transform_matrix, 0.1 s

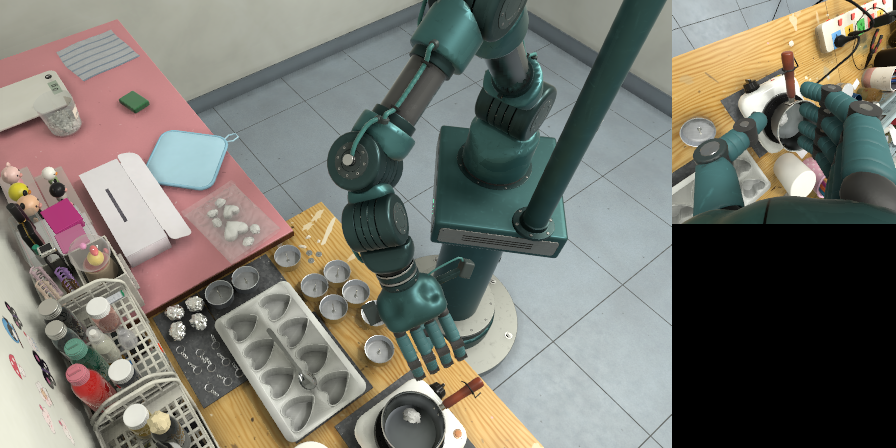R 157 566 167, -45 34 -82, -31 80 51, 34, tips 0 -28 144, 35 24 146, 12 24 146, -12 23 146, -35 24 146. Camera 253 925 960, 10 -59 -80, -99 -16 0
matrix: -0.835 -0.310 -0.454 0.157 -0.485 0.804 0.343 0.566 0.259 0.507 -0.822 0.167; gripper: 0.034; thumb: 0.000 -0.028 0.144; index: 0.035 0.024 0.146; middle: 0.012 0.024 0.146; ring: -0.012 0.023 0.146; little: -0.035 0.024 0.146

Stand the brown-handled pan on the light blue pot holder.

matrix: -0.768 -0.384 -0.513 0.132 -0.570 0.775 0.273 0.576 0.292 0.502 -0.814 0.156; gripper: 0.032; thumb: 0.000 -0.027 0.145; index: 0.035 0.025 0.147; middle: 0.012 0.025 0.147; ring: -0.012 0.025 0.147; little: -0.035 0.025 0.147
